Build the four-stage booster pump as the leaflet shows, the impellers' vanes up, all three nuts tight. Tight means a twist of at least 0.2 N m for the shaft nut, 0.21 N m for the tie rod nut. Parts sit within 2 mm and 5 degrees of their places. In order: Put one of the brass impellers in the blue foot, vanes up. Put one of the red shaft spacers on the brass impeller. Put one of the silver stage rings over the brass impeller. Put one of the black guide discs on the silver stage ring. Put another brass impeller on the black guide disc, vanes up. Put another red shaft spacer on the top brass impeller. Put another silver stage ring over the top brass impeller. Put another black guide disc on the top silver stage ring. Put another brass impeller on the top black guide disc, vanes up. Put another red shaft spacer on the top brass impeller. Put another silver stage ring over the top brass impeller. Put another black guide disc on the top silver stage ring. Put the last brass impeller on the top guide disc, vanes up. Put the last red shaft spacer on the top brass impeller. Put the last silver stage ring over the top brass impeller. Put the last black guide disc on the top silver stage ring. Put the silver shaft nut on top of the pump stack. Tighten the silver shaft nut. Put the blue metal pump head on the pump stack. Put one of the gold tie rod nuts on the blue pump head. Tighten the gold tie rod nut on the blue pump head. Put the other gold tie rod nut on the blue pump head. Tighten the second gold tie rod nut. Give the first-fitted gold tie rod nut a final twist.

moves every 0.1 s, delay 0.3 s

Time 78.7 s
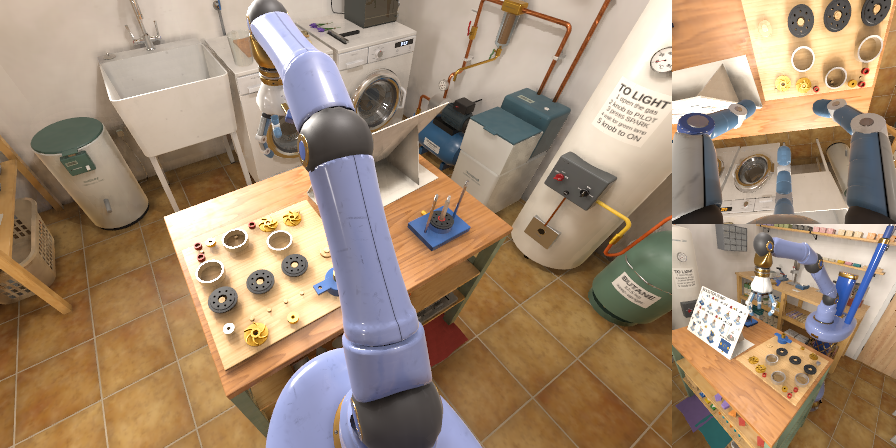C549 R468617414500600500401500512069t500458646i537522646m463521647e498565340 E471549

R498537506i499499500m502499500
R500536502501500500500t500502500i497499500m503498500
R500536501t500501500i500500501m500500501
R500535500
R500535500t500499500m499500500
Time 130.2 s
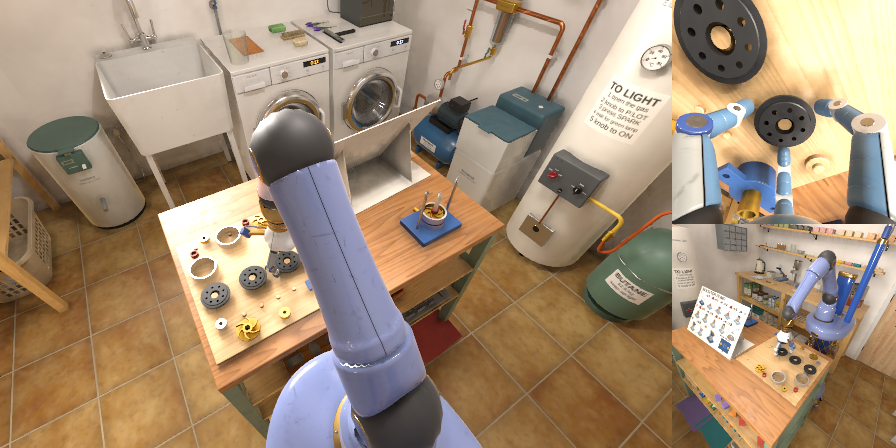C549 R467682377500600500551500586075t500455647i540523647m460523646e487557328 E471549

Rt500501500i498499500m502499500
R500499500t500504499i493496499m506496499
R500494500t500508498i489493497m511493498
R500488500t500509498i488493497m512493498
R501479500
R502470500
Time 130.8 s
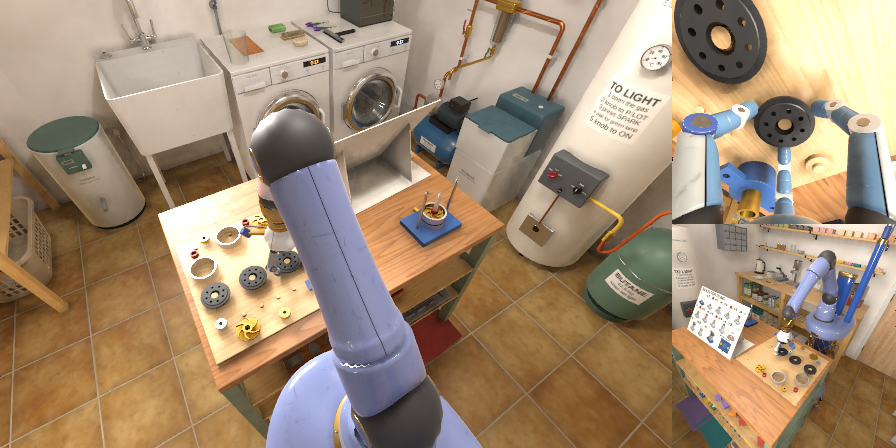C549 R467681377500600500551500586067t500459647i536521647m464521646e487557327 E471549

R506459502
R513452504
R524453508
R534458511
R542468514
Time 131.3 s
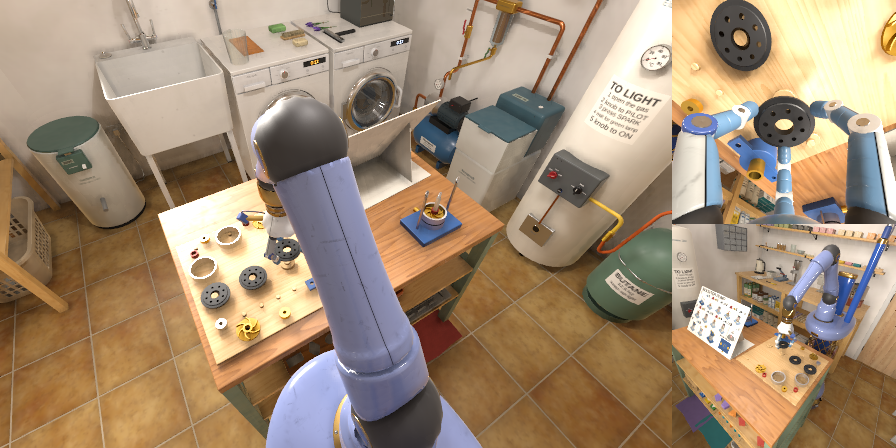C549 R470664378500600501550500586066t500459646i536521646m464521647e492548320 E471549

R548477516
R551483517
R551485517
R551486516500499499500
R552486517
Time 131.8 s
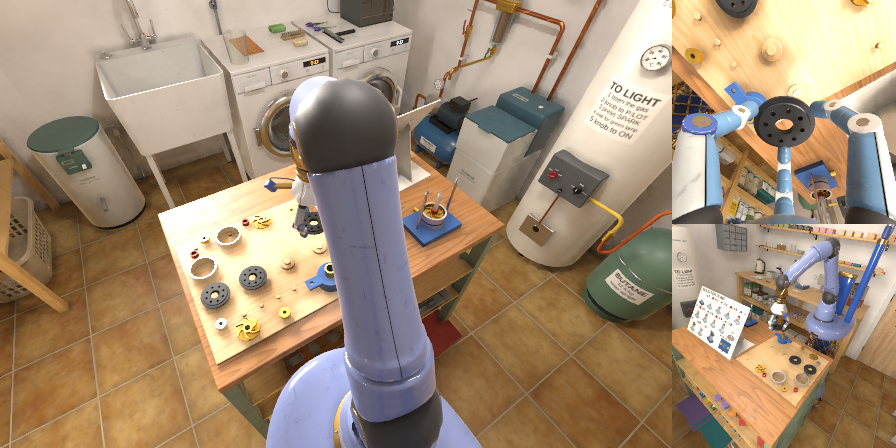C549 R492648385499600500551500586066t500459646i536521646m464521647e503543316 E471549

R552487517
R552487517
R552487516500500500500
R551486516
R551486517
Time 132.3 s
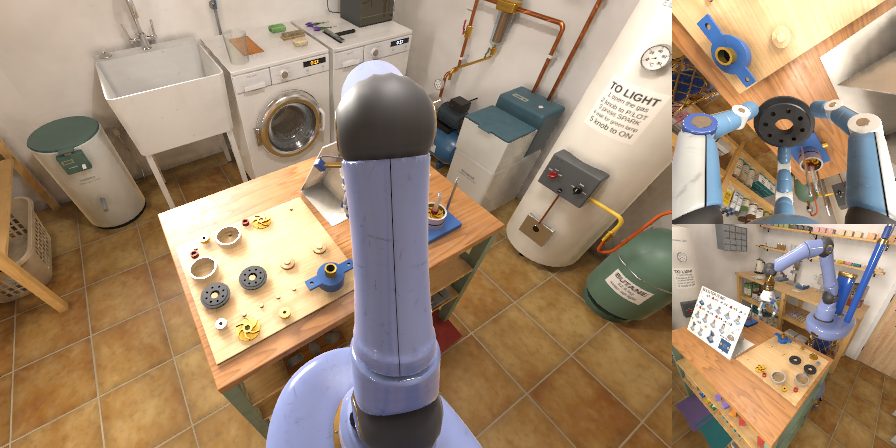C549 R519641394500600500550500587066t500459646i536521646m464521647e512544320 E471549

R551487517
R551487517
R552487516
R552487516
R549487516
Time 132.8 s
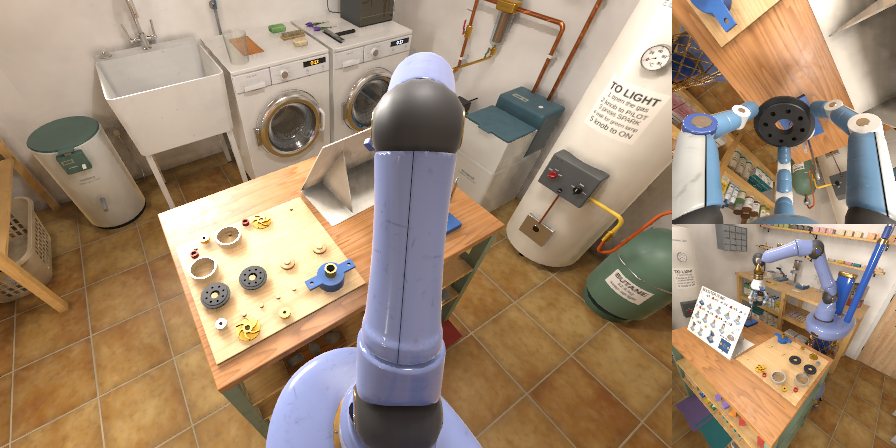C549 R546634402499600499550501587066t500459646i536520646m464521647e522550328 E471549

R541489513501499499500
R530492509
R516496505
hold
R500499501500500500500
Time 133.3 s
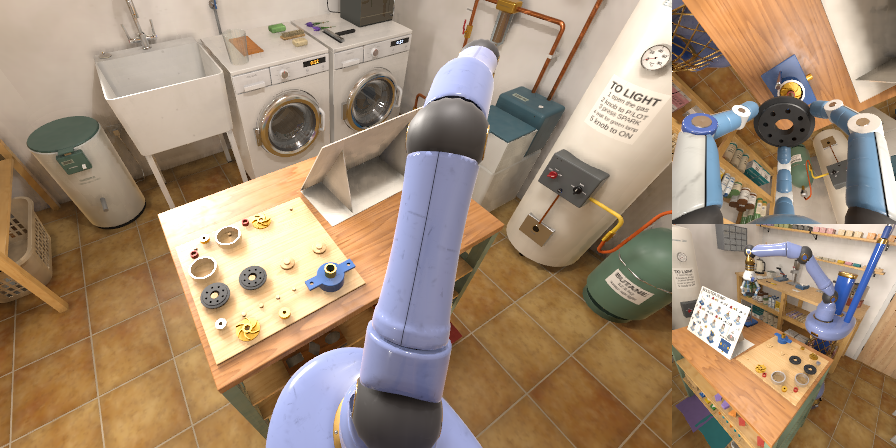C549 R569628409500600500549500587066t500459646i536520646m464521647e534559336 E471549

hold
R500500500m510493497
hold
hold
R502510504
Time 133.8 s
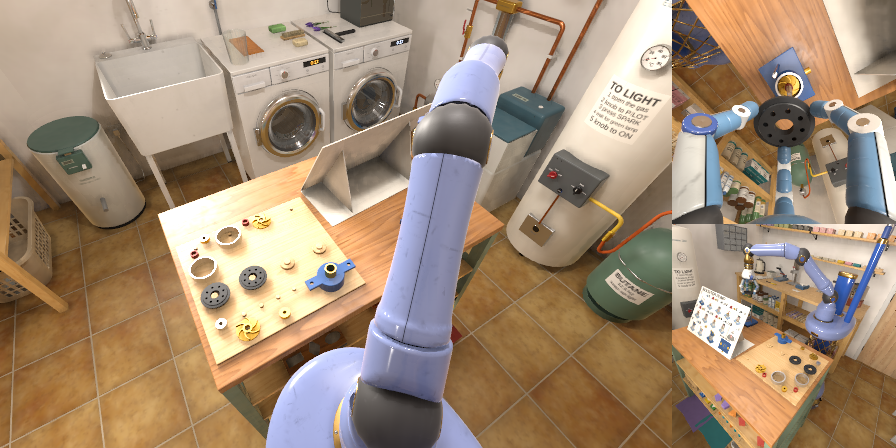C549 R570628410500600500549500587066t500459646i536520646m464521647e535561337 E471549

R503521508
R503530508
R503533506500501499500
R502534502
R500532501500500500500
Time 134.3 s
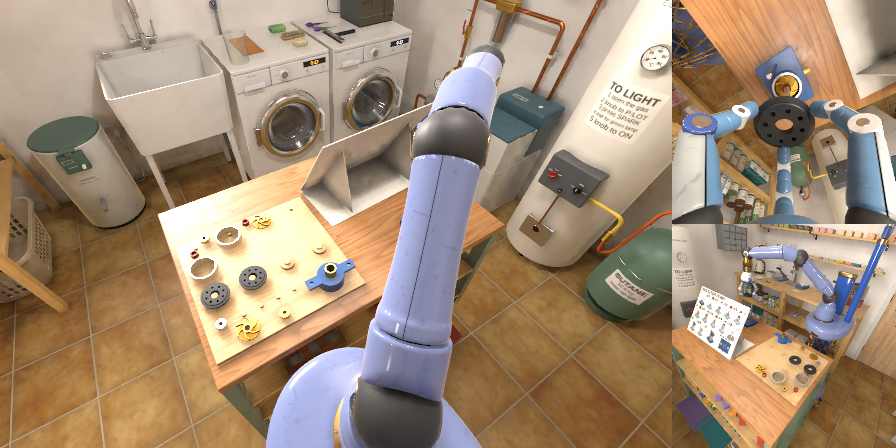C549 R571635412500600499549501587066t500459646i536520646m464520646e536564339 E471549

R500526500
R500519500
R500515499
R500512500
R500507500
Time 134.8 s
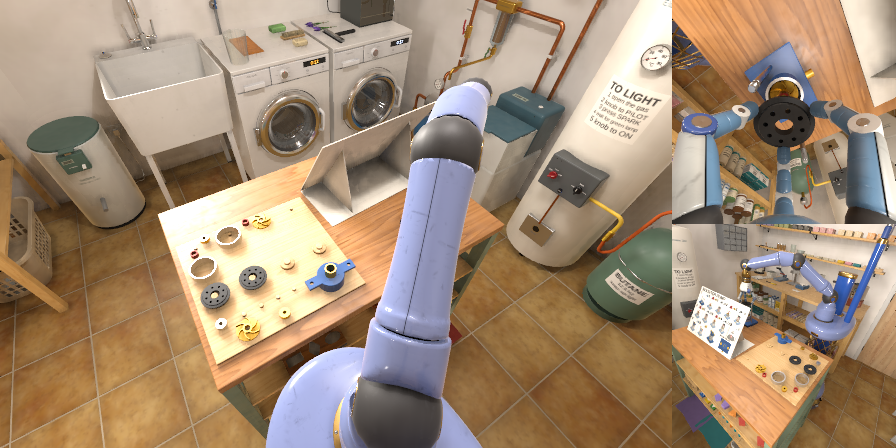C549 R571650413500600499549501587066t500459646i536520646m464520646e537568342 E471549

hold
hold
hold
R499509500
R499520500
R499528500
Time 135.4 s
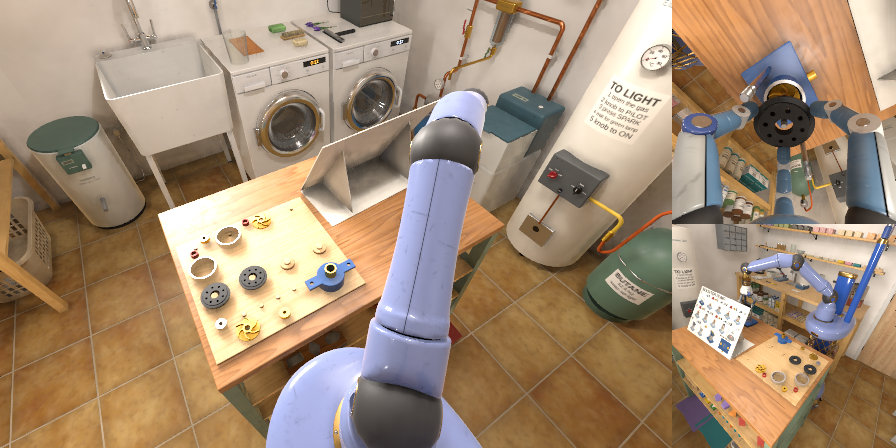C549 R571654413500600499549501587066t500459646i536520646m464520646e537569343 E471549

R500530500
R500525499
R500518499
R500511500
R500508500
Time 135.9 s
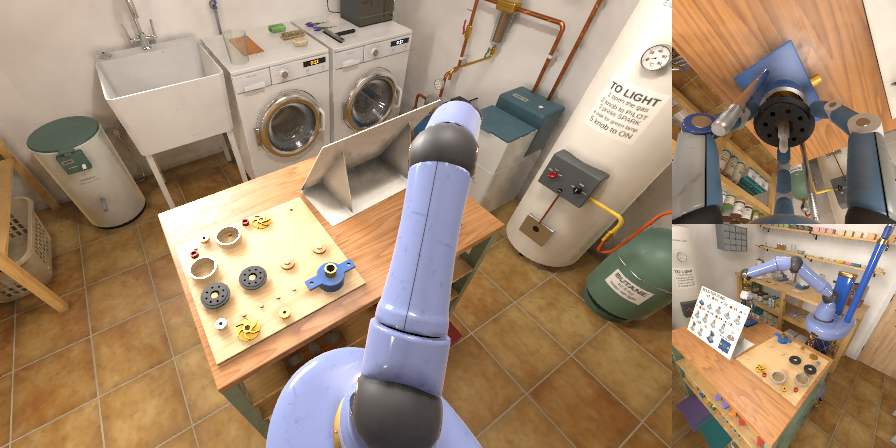C549 R571666413500600499549501587066t500459646i536520646m464520646e537574346 E471549

R500505500
Ri490493498m511495498
hold
hold
Rt500504499i495497499m505497499
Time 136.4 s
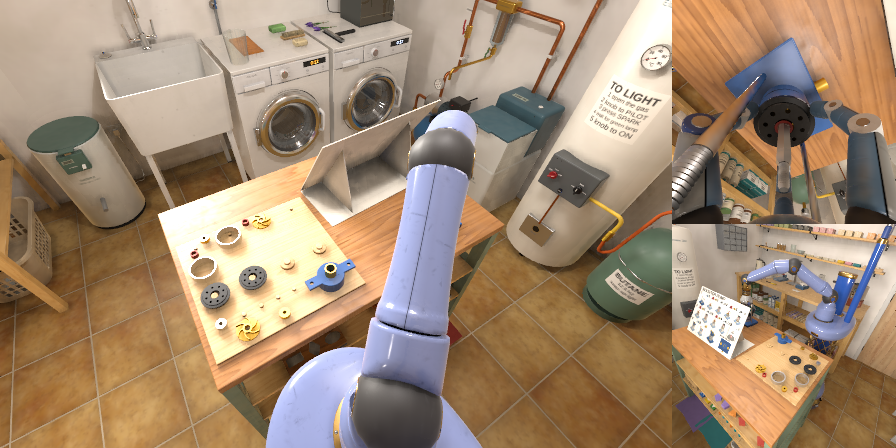C549 R571671413500600499549501587066t500459646i536520646m464520646e538575346 E471549

Rt500499500i499500500m500499500
Ri500501500m499500500
Rt500499500i501501500m498500500
Rt500498500i501501500m498501500
Rt500497500i502501500m498501500
Rt500497500i502501500m498501500
hold
R500492500
R500480500
R500466500
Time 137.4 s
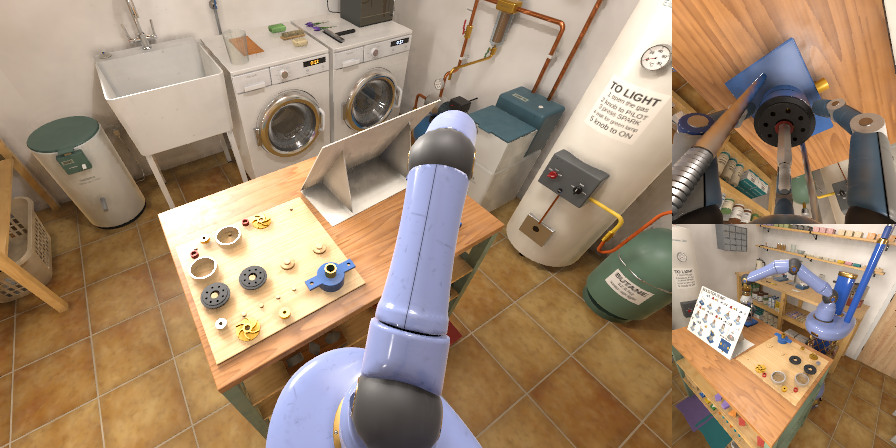C549 R571671413500600499549501587074t500455646i539522646m461522646e538575346 E471549

R500454500
R500447500
R500446500
R494449498
R484454493
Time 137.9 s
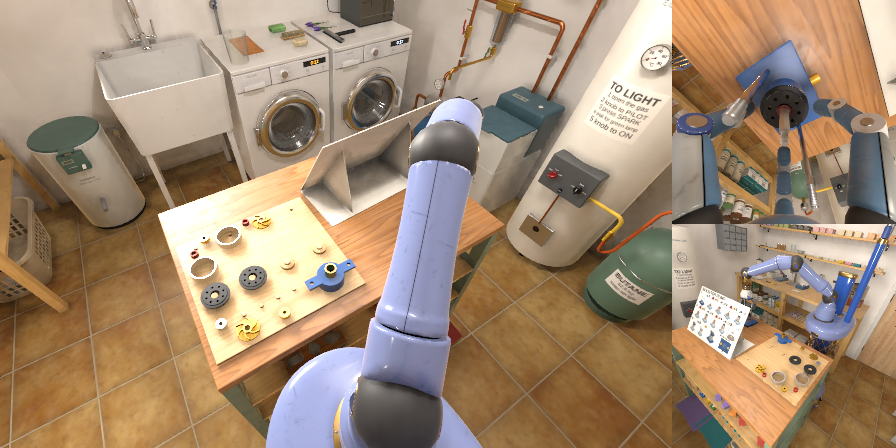C549 R571655413500600500549500587075t500454646i540523646m461522646e536568342 E471549

R471466487
R459483483499499500500
R452495480
R450500479
R450500479
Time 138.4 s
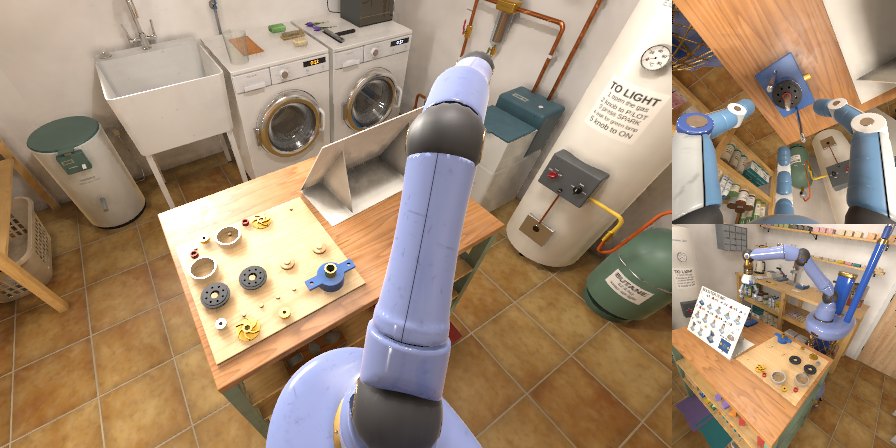C549 R563633409500600500549500587075t500454646i540523646m461522646e529556334 E471549

R450500480
R449500482
R448500484
R447500487
R447501490
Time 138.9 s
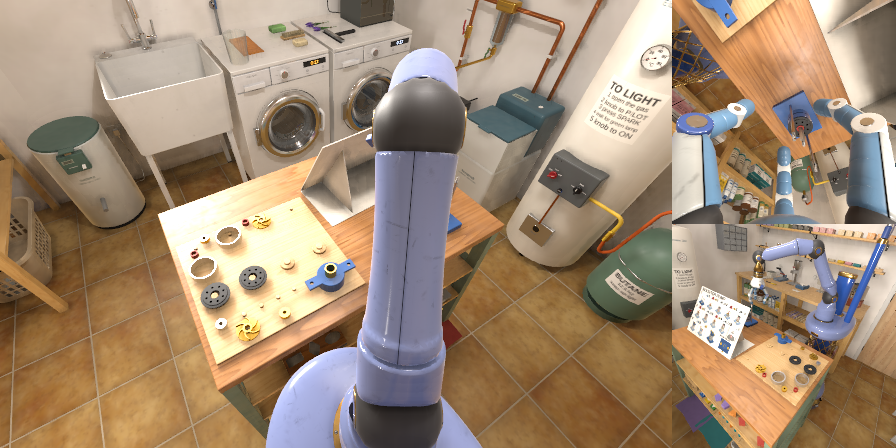C549 R537632399501600500549500587075t500454646i540523646m461522646e517545322 E471549

R446501493499498501500
R446502496499495501500
R446502500500492501500
R446503503500491501500
R446503506500491500500
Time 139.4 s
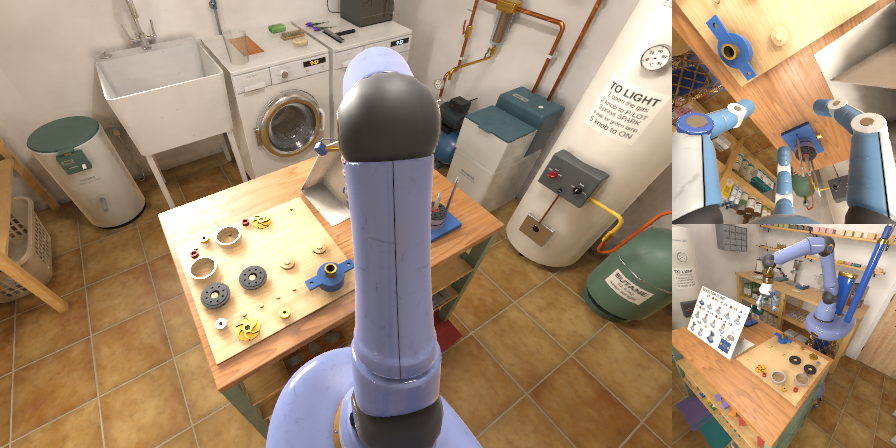C549 R508633393500600499547501588075t500454646i540523646m461522646e508543317 E471549

R447504509500491500500
R448504511501491501500
R448504512501491501500
R448504512501492501500
R448504512500492501500
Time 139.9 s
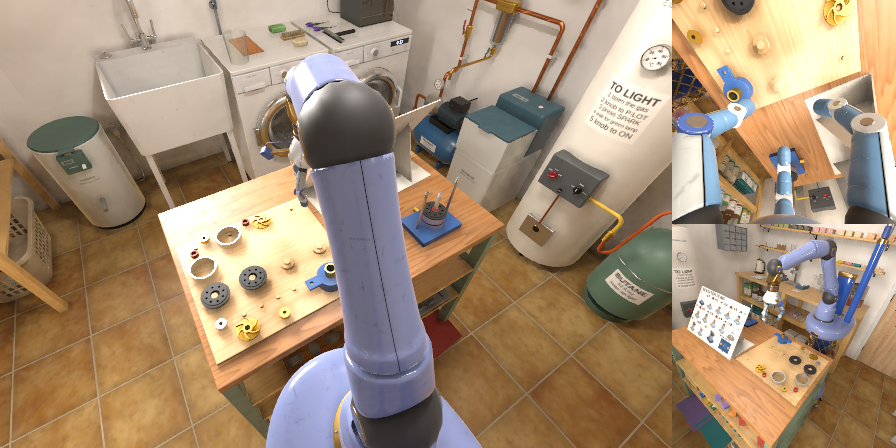C549 R480635396501600499532501595075t500454646i540523646m461522646e498548322 E471549

R454503511500492501500
R464503509501494500500
R477502505501496500500
R490501502
hold
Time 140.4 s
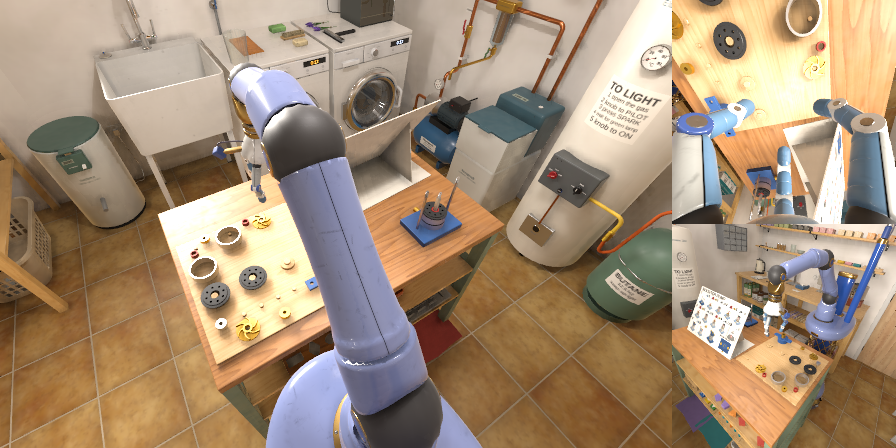C549 R455637403500600499518501598075t500454646i540523646m461522646e487560331 E471549

R500499500500500501500
R500499500
hold
R499505503t500505500i496498500m504498500
R497514507
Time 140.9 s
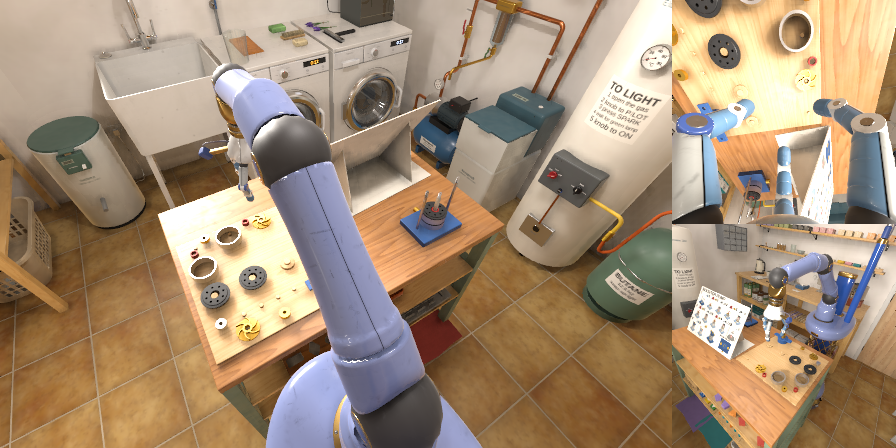C549 R450637404500600500516500599075t500454646i540523646m461522646e486562332 E471549

R494526512t500505500i496498500m504498500
R491535517t500504500i496498500m504498500
R490540519i496498500m504498500
R490543520i498499500m501499500
R491541517t500503500i497498500m503498500
